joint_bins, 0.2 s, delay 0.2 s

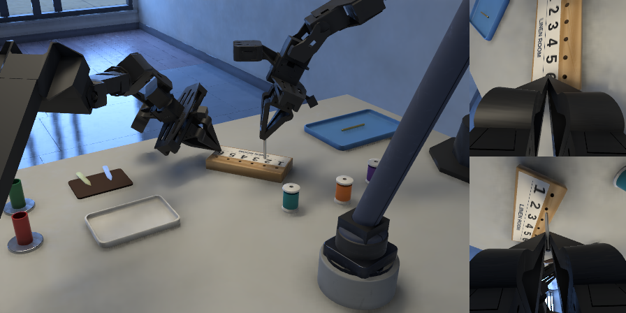R joints 57 6 114 -1 35 5, 303 -105 86, 24 35 -91, -80 61 2, 4. L joints 47 55 48 41 64 52, 403 -71 31, -24 -61 -75, -42 77 -49, 0. Camera -310 451 445, 70 -56 -44, -63 -78 -1

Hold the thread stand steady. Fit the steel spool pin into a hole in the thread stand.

127 128 124 129 130 125 0 128 128 128 128 128 128 0
